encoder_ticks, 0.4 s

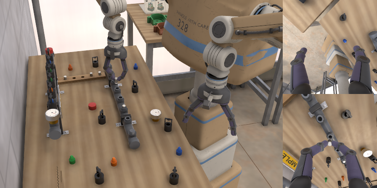R joints 105 33 -115 130 -70 -1 57, 293 -231 110, 0 0 -100, -60 80 0, 7, tips 0 -13 146, 0 11 147. L joints 128 42 -122 135 -67 15 -61, 291 277 188, 0 0 -100, 50 -87 0, 126, tips 0 75 146, 0 -74 147. Torso joints 568. Base. Camera 938 791 840, -50 -66 -56, -80 60 1
3248,2423,741,3522,1257,2039,2698,7,0,-13,146,0,11,147,3502,2521,656,3588,1287,2215,1352,126,0,75,146,0,-74,147,568,0,0,2048

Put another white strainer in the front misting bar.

3245,2419,744,3522,1258,2039,2694,0,0,-1,141,0,-4,139,3503,2521,656,3588,1288,2215,1351,126,0,75,146,0,-74,147,568,0,0,2048
